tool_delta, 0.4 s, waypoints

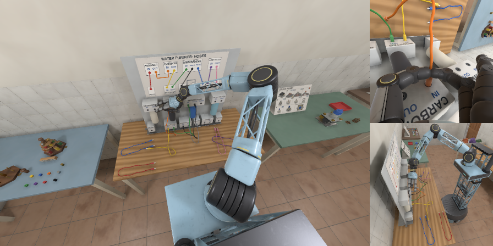R -148 746 765, -59 80 9, -80 -56 -23, 0, tips 0 -13 157, 30 104 172, 0 6 159, -30 101 174. Base. Head -16 50. Camera 1891, 0 76 64, 100 0 0

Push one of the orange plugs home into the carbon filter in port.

R508501488500501500530t500485500i500520485m500522501r500524484 B501500500
